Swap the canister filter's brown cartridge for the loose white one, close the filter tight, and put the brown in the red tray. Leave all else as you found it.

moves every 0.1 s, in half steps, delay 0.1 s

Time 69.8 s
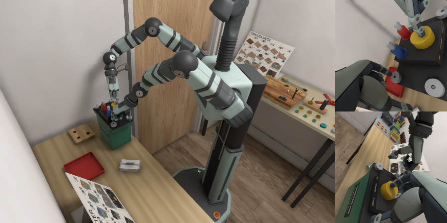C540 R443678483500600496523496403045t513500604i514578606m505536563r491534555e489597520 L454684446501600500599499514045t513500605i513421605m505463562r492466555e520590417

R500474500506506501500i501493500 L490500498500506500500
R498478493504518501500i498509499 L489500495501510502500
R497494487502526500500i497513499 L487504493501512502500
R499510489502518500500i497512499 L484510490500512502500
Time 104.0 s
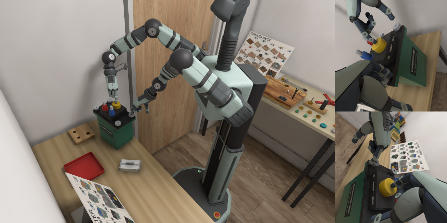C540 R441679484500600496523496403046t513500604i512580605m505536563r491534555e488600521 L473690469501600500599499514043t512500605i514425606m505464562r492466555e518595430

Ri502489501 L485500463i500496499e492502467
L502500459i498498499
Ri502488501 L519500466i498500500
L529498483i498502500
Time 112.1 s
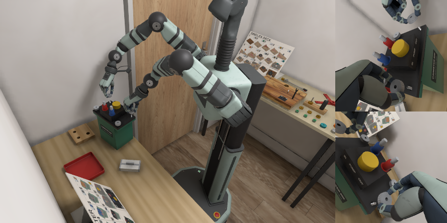C540 R431679492500600500451500413013t513522604i512556605m506538553r491536547e495590518 L465682460501600499598499522012t513478604i512444605m506463553r492465548e519592424

R472504555500532500500 L537520441502512500500
R469542556500534502500 L528556455500512500500
R476576546500534500500 L518582469500512500500
R484594531500532500500 L512592476500512500500
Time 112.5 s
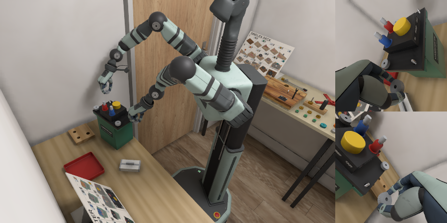C540 R426684503500600500431500427013t513521604i513556605m506538553r491536547e494591521 L472691449500600500599500514012t513478604i512444605m506463552r492464547e518592413

R489600520500530502500 L512592478500510500500
R494598515500530502500 L516590477500510500500
R496598516502530500500 L518590478500512500500
R496598516502530500500 L516590479502512500500e469578474
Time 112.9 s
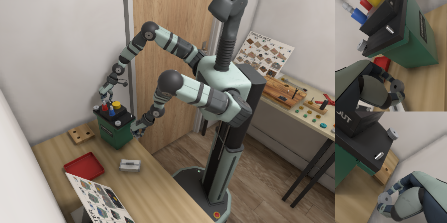C540 R422707509500600499416500445013t513521604i513556605m506538553r491536547e486603521 L474711444501600499600499505012t513478604i512444605m506463552r492464547e510605410

R494598517500530502500 L514588479502510500500
R492598516500530502500 L514588479500510500500
R495586513500526500500 L510576484500508500500
R498568508500518500500 L506556491500506500500t500490498
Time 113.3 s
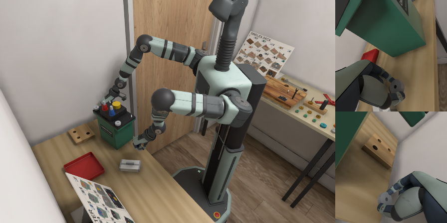C540 R420729513501600500406500466013t513521604i513556605m506538553r491536547e479619521 L476731440501600499600499497012t513478604i512444605m506463552r492464547e505621406

R501548502 L505540495
R504532501 L506530500
R504518501500502500500 L504518499501500502500
R502508499 L502506499
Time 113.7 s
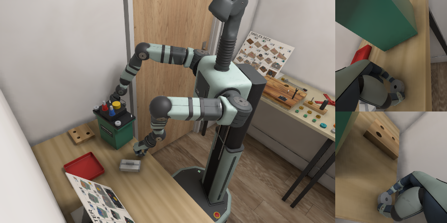C540 R420739514500600500404500471013t513521604i513556605m506538553r491536547e477629520 L477740439501600499600499495012t513478604i512444605m506463552r492464547e503629406

hold
hold
Rt500507499i501494499 Lt500492498i501507498
Rt500502500i500498500 Lt500497500i500502500
